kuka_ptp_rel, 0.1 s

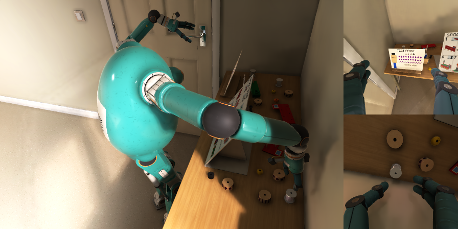R joints 35 109 -57 98 -77 48 120, 352 -591 115, 15 -5 -99, 46 89 3, 52, tips 0 -35 145, 12 34 147, -12 34 147. L joints 8 65 37 132 -94 71 -96, 421 333 371, 76 -43 -49, -57 -80 -18, 126, tips 0 75 145, 12 -74 147, -12 -74 147. Torso joints 476. Base. Camera -199 -950 907, 25 74 -62, 91 -40 -11

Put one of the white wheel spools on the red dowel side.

R: PTP_REL {A1 -0.14, A2 -1.54, A3 -0.28, A4 -1.71, A5 -0.21, A6 0.89, A7 2.35}
R: GRIP(52.3)
L: PTP_REL {A1 -0.03, A2 -0.03, A3 0.03, A4 -0.02, A5 0.02, A6 0.01, A7 -0.05}
